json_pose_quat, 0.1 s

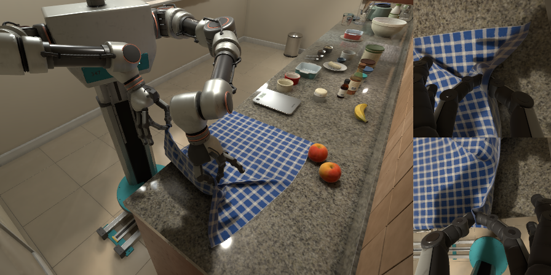R 483 23 1104, 45 29 -85, 32 -94 -15, 0, tips 0 -18 144, 23 77 145, 0 -3 145, -23 77 145. L 723 69 1050, 28 17 -95, -3 -98 -18, 0, tips 0 8 144, 23 -78 145, 0 -3 147, -23 -78 145. Base. Camera 1060 -174 1569, -64 40 -65, 54 84 0
{"right": {"position": [0.483, 0.023, 1.104], "rotation": [0.115, -0.951, -0.135, -0.252], "gripper": 0.000, "thumb": [0.000, -0.018, 0.144], "index": [0.023, 0.077, 0.145], "middle": [0.000, -0.003, 0.145], "ring": [-0.023, 0.077, 0.145]}, "left": {"position": [0.723, 0.069, 1.050], "rotation": [0.089, -0.986, 0.027, -0.138], "gripper": 0.000, "thumb": [0.000, 0.008, 0.144], "index": [0.023, -0.078, 0.145], "middle": [0.000, -0.003, 0.147], "ring": [-0.023, -0.078, 0.145]}, "base": [0.000, 0.000, 0.000]}

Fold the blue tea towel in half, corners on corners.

{"right": {"position": [0.482, 0.031, 1.105], "rotation": [0.111, -0.951, -0.137, -0.253], "thumb": [0.000, -0.007, 0.140], "middle": [0.000, -0.023, 0.132], "ring": [-0.023, 0.078, 0.145]}, "left": {"position": [0.722, 0.077, 1.051], "rotation": [0.084, -0.986, 0.026, -0.138], "thumb": [0.000, -0.023, 0.124], "middle": [0.000, 0.043, 0.106]}, "base": [-0.013, 0.033, 0.084]}
